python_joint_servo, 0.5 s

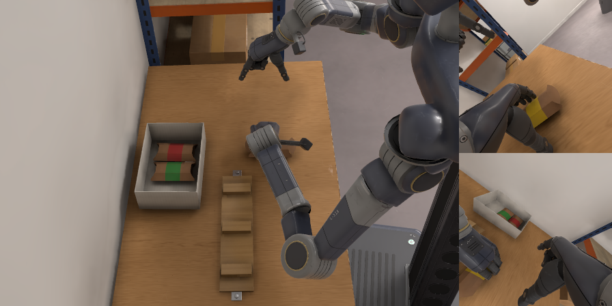R joints 59 59 -68 126 46 -97 39, 429 -192 939, 0 0 -100, 99 12 0, 72, tips 15 -13 123, 15 106 124, 6 43 74, -10 41 66, -21 39 59. L joints 27 44 -84 92 62 -55 -30, 395 -84 768, 4 -12 -99, -8 99 -12, 95, tips 14 13 122, 21 -97 125, 4 -96 125, -13 -96 121, -27 -96 106. Torso joints 514. Base. Camera 249 951 1993, 16 -63 -76, -98 -19 -5
right.servo_j([1.021, 1.028, -1.189, 2.202, 0.808, -1.691, 0.688])
right.gripper.move(0.072)
right.move_thumb(0.015, -0.013, 0.123)
right.move_index(0.015, 0.106, 0.124)
right.move_middle(0.006, 0.043, 0.074)
right.move_ring(-0.010, 0.041, 0.066)
right.move_little(-0.021, 0.039, 0.059)
left.servo_j([0.465, 0.761, -1.463, 1.608, 1.088, -0.967, -0.530])
left.gripper.move(0.095)
left.move_thumb(0.014, 0.013, 0.122)
left.move_index(0.021, -0.097, 0.125)
left.move_middle(0.004, -0.096, 0.125)
left.move_ring(-0.013, -0.096, 0.121)
left.move_little(-0.027, -0.096, 0.106)
torso.move(0.514)
base.move(0.000, 0.000, 0.000)

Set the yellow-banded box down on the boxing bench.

right.servo_j([1.021, 1.028, -1.188, 2.202, 0.809, -1.692, 0.688])
right.move_index(0.015, 0.106, 0.123)
right.move_middle(0.006, 0.044, 0.073)
right.move_ring(-0.010, 0.041, 0.065)
left.servo_j([0.470, 0.755, -1.465, 1.607, 1.090, -0.961, -0.538])
left.gripper.move(0.089)
left.move_thumb(0.015, 0.007, 0.124)
left.move_little(-0.027, -0.098, 0.106)
